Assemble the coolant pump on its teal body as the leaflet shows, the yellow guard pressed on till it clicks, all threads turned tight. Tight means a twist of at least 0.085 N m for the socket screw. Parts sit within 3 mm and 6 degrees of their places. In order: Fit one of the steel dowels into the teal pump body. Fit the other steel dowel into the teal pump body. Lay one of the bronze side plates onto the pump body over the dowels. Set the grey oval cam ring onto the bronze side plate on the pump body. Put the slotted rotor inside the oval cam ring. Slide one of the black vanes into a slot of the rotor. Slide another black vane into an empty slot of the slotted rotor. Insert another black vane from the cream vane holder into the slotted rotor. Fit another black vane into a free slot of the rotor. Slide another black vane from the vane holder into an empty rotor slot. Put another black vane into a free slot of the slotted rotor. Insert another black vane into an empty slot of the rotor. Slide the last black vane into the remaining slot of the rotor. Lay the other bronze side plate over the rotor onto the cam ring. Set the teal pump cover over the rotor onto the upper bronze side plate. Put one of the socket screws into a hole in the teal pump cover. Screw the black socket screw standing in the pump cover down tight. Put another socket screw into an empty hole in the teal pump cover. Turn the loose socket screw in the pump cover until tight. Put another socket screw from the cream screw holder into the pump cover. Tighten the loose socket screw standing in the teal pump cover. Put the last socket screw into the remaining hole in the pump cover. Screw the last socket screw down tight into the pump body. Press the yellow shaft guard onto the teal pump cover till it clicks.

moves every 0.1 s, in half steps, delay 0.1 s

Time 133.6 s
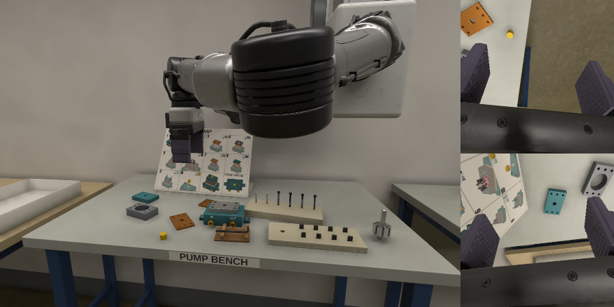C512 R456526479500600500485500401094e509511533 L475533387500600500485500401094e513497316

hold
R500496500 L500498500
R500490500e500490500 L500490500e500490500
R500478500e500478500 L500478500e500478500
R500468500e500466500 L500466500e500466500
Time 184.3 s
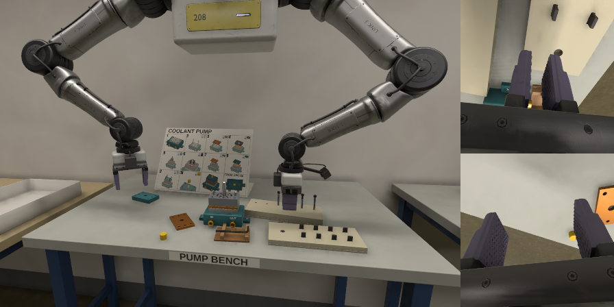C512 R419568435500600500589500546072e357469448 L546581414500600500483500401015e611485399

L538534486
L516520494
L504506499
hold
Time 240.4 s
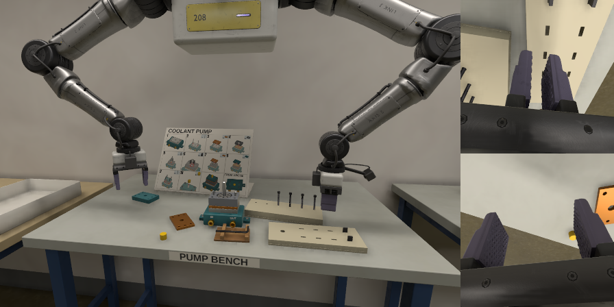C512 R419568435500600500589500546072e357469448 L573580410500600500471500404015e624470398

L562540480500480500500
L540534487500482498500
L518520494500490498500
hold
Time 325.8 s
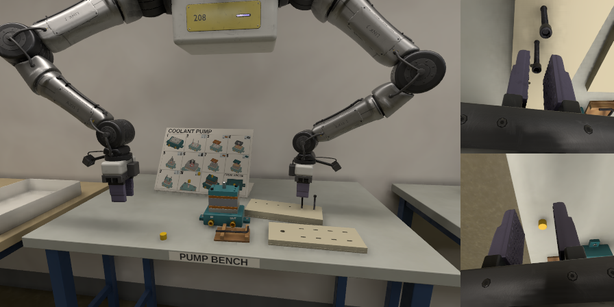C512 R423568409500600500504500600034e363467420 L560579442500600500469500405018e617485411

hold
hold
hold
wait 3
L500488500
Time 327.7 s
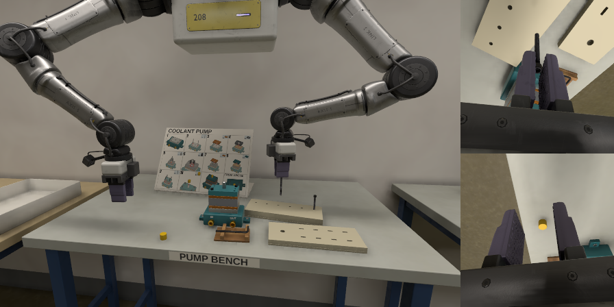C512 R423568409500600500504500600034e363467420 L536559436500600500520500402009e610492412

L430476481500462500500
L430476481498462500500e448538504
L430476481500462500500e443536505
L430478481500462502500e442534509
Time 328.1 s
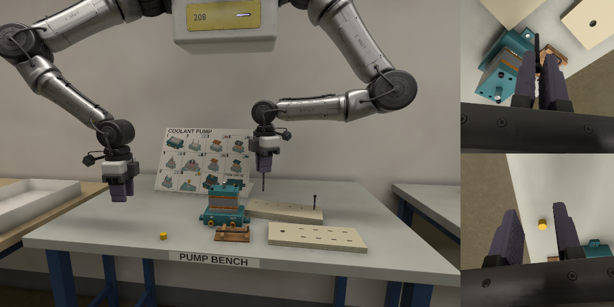C512 R423568409500600500504500600034e363467420 L521554432500600500547500412009e598500413

L432480482500462502500
L436484483498462500500
L444490485500462500500
L458500488500462500500
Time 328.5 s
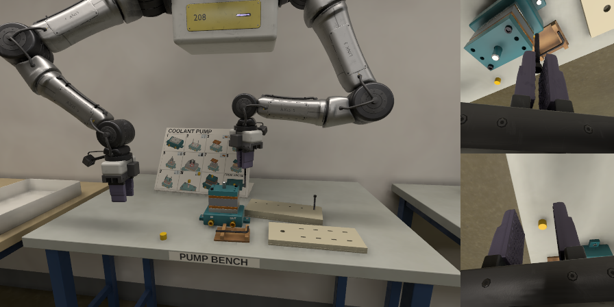C512 R423568409500600500504500600034e363467420 L507550428500600500570500429009e587506417

L473508492500464500500
L486506497500478500500
hold
hold
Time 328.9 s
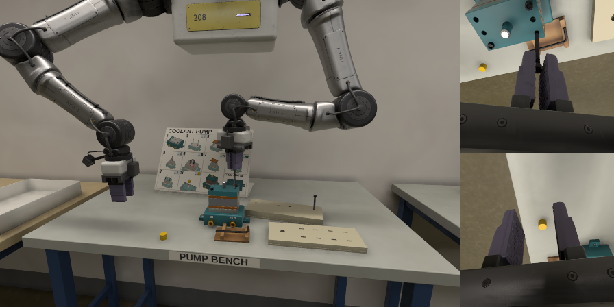C512 R423568409500600500504500600034e363467420 L502551427500600500584500445009e583508421

L500500500
hold
L500504500
L500508500
L500512500500500498500
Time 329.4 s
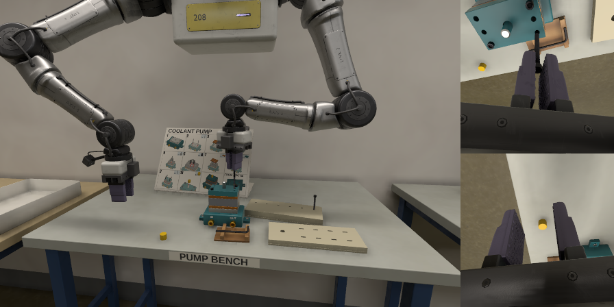C512 R423568409500600500504500600034e363467420 L502552427500600500583500445009e583508421

L500514500
L500518500
L500524500
L500524502
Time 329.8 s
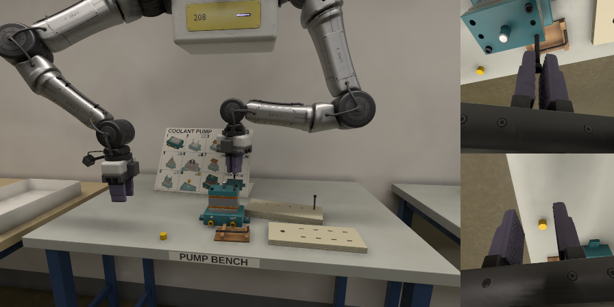C512 R423568409500600500504500600034e363467420 L502555427501600500583499445009e583509421

L500522502e499500498
L500524500e499500496
L500528498e498500500
L500528498e498500501
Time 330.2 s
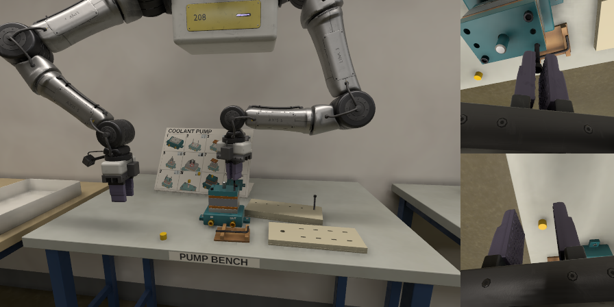C512 R423568409500600500504500600034e363467420 L502561427501600500583499445009e582509421

L500526500e498502501
L500524500e498502501
L500520502
L500514500
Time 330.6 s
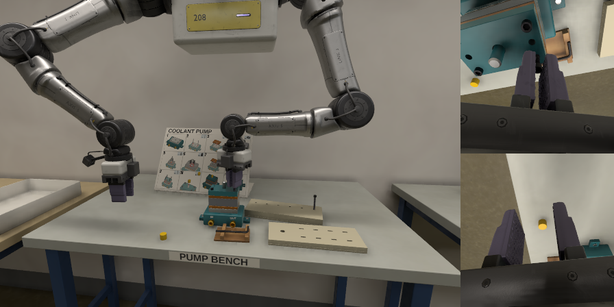C512 R423568409500600500504500600034e363467420 L502566427501600500583499445009e582509422

L500508500
hold
hold
L500502502500544500500
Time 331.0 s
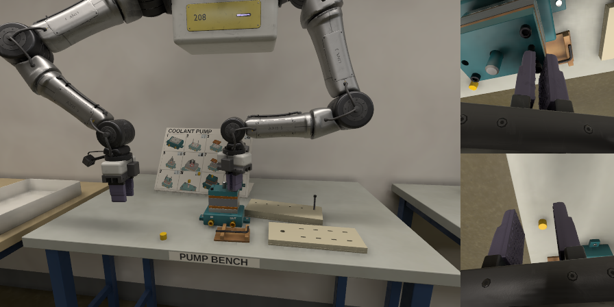C512 R423568409500600500504500600034e363467420 L502568427501600500583499445009e582509422

L500502502500592500500
L500502500500610500500e483482416
L500502500502612500500
L500502500502612500500
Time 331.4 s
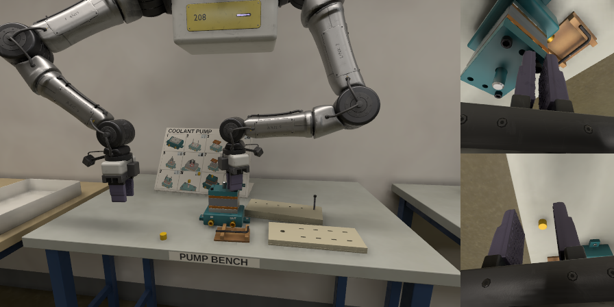C512 R423568409500600500504500600034e363467420 L502568427501600500525499403009e579506406

L500502500500612500500
L500502500500612498500e459472422
L500502500500604498510
L500502500500566500504
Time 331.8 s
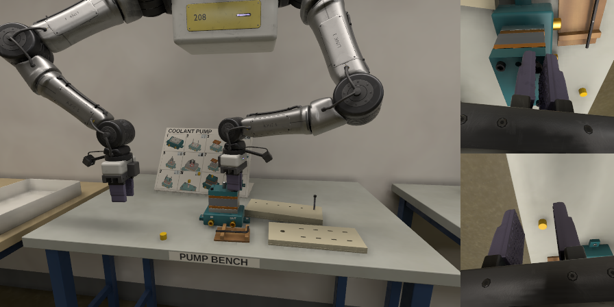C512 R423568409500600500504500600034e363467420 L502568427501600499447500415009e571500391

L500502500500524500500
hold
L498502501
L492502506
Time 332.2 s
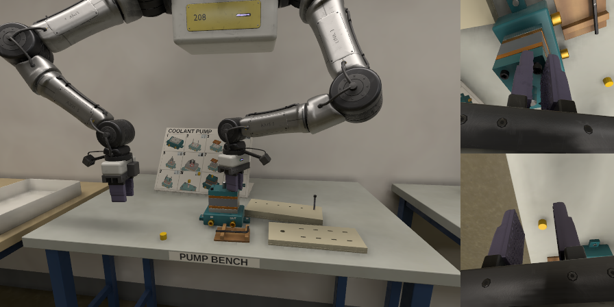C512 R423568409500600500504500600034e363467420 L502568427501600499438500421013e570499389

L487502509501500502500
L486502505
L491500494
L509500478
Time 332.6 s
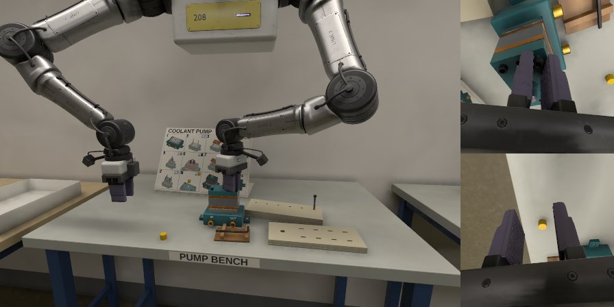C512 R423568409500600500504500600034e363467420 L500569428500600500438500422013e568500390

L527500465
L533500475
L521498499
L494500525
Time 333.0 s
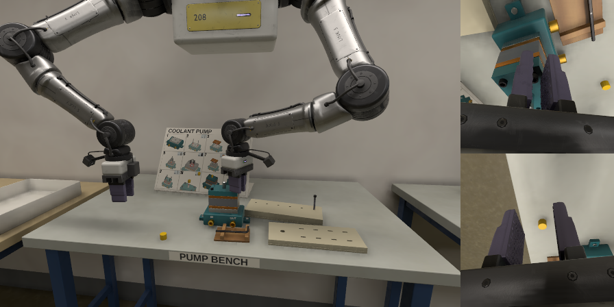C512 R423568409500600500504500600034e363467420 L505568425500600500438500421013e574498388

L471500536
L470500524e464512506
L482500500
L508500473
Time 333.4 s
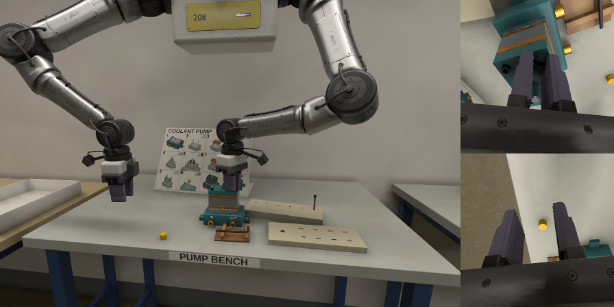C512 R423568410500600500504500600034e363467420 L499569428500600500438500421013e568500389

L527500463
L530500476
L521500499
L494500525
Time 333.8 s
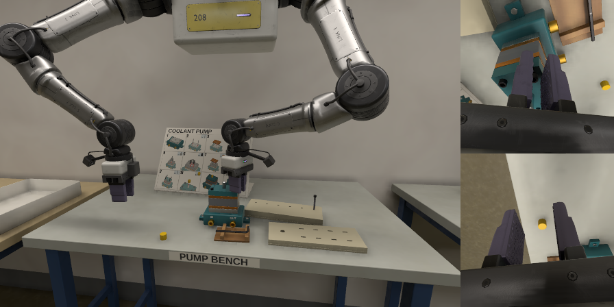C512 R423568409500600500504500600034e363467420 L505569425500600500438500421013e573498388

L471500536
L467500525
L480500499
L508500473
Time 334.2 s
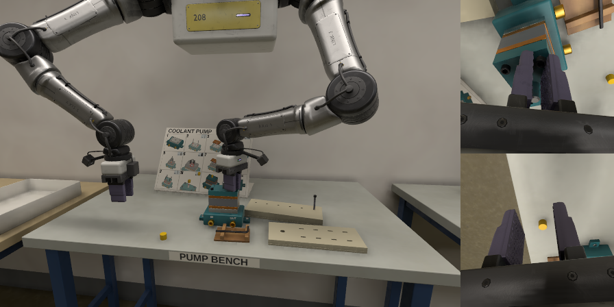C512 R423568410500600500504500600034e363467420 L499569428500600500438500421013e568500390

L529498464
L533498475
L520500501
L492500527
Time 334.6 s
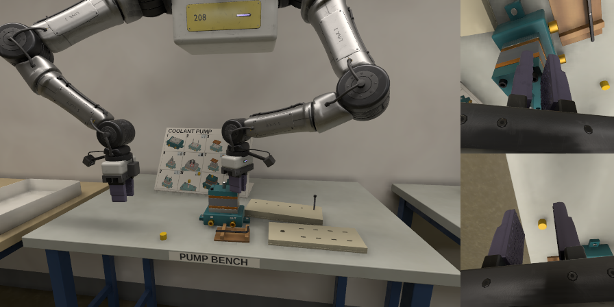C512 R423568409500600500504500600034e363467420 L505568425500600500438500421013e574498388

L470500538
L467500525
L480500499
L508500473e505486479
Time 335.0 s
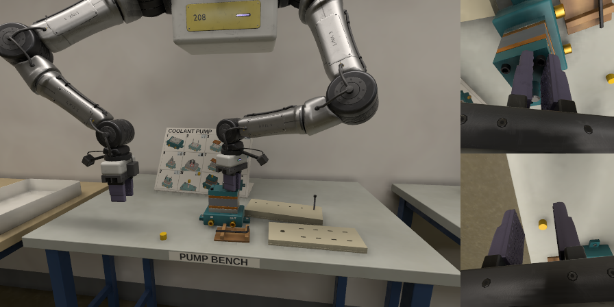C512 R423568410500600500504500600034e363467420 L499568428500600500438500421013e569500390

L530500462
L533500475
L520500501
L492500527
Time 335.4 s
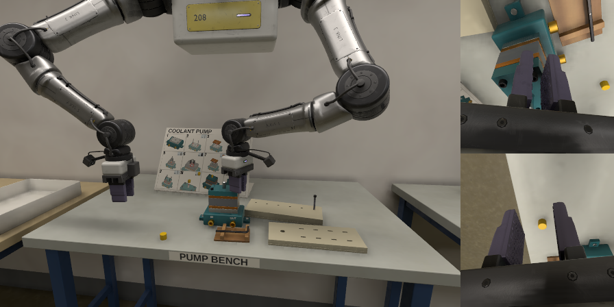C512 R423568409500600500504500600034e363467420 L505569425500600500438500421013e573498388

L471500536
L468500523
L480500499
L506500473
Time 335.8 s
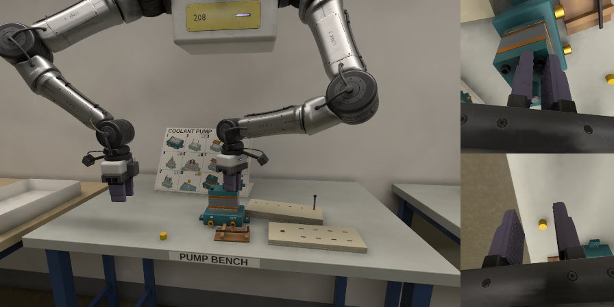C512 R423568410500600500504500600034e363467420 L499569428500600500438500421013e568500390

L529500464
L533500475
L521498499
L494500527
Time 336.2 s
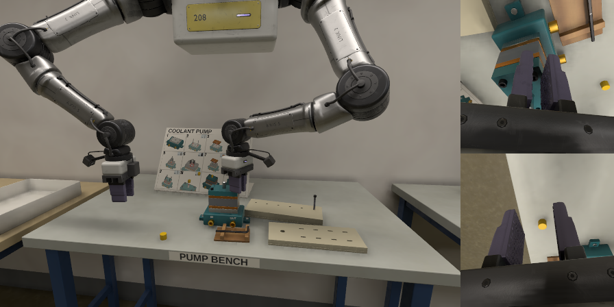C512 R423568409500600500504500600034e363467420 L505568425500600500438500421013e574498388

L472500539
L473502526
L488500507
L501500496
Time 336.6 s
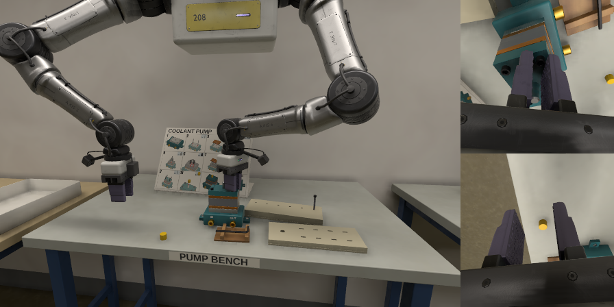C512 R423568409500600500504500600034e363467420 L500568429500600500438500421013e569500390

hold
hold
hold
L505500495500484500500
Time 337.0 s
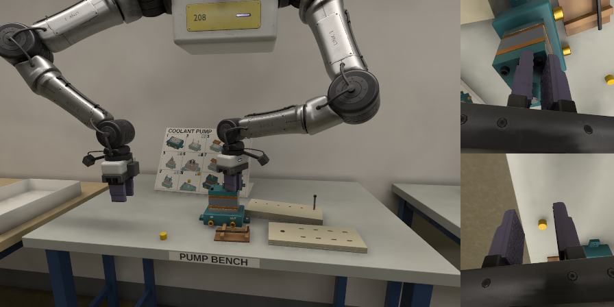C512 R423568409500600500504500600034e363467420 L500568428500600500438500421013e570500390

L508500492500470500500
L507500496500462500500e518506519
L502502499500462500500
L500500500500474500500
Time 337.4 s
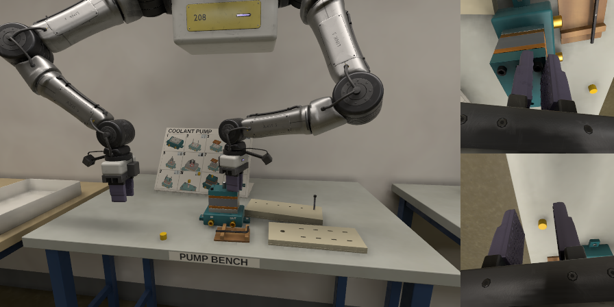C512 R423568409500600500504500600034e363467420 L502568427500600500460500408013e574501394

hold
hold
L500500498500500500487
hold
hold
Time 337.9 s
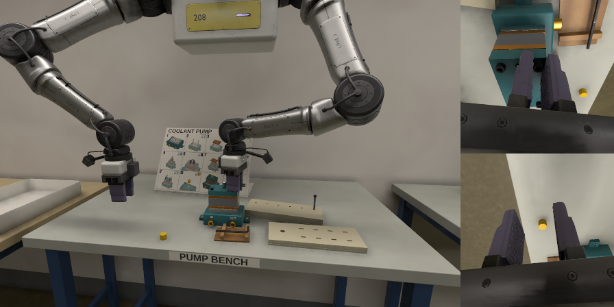C512 R423568409500600500504500600034e363467420 L502568427500600500464500407013e574502395

hold
hold
hold
L500500500500506500500
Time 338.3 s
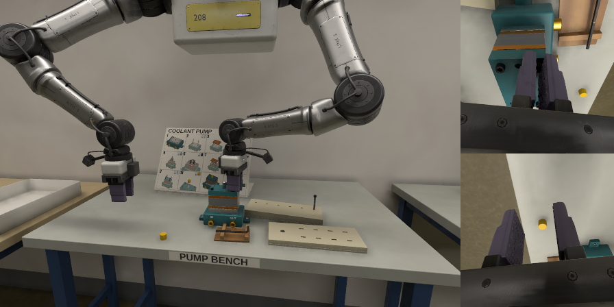C512 R423568409500600500504500600034e363467420 L502568427500600500464500407007e574502395

L498500500500534500500
L498500500500562500500
L498500500500576500500
L498500500500578500500e459474449
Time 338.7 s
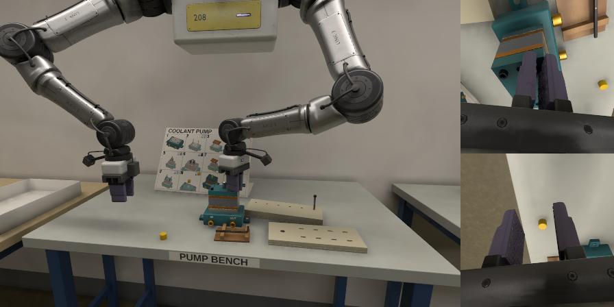C512 R423568409500600500504500600034e363467420 L502568427500600500432500427007e570499388

L498500500500578500500
L500500500500574500510
L500500500500546500500
L500500500500518500500
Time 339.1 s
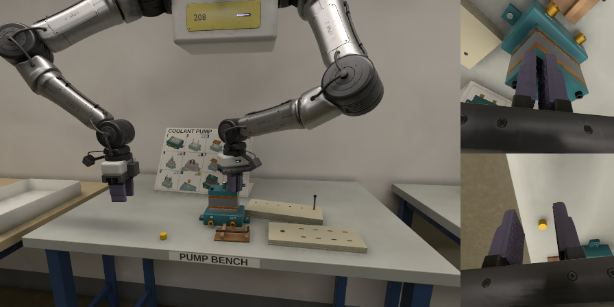C512 R423568409500600500504500600034e363467420 L502568427500600500406500467009e562494380

hold
hold
hold
L500500502500472500495
L500500502500446500500
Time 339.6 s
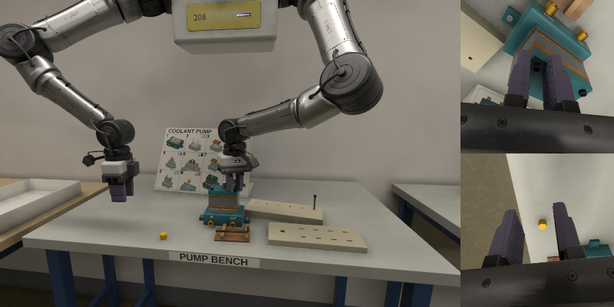C512 R423568409500600500504500600034e363467420 L502568427500600500406500467017e563495381

L501502502500436500500
L500500498498438500500e527518533
L500500498500452500500
L498500501500468502500
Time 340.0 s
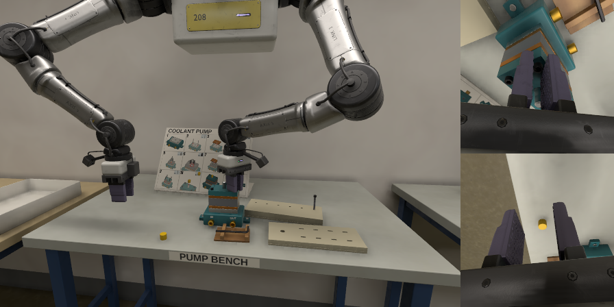C512 R423568409500600500504500600034e363467420 L502568427500600500430500429012e569498388

L492500506500484500500
L487500509
L485500505
L491500494
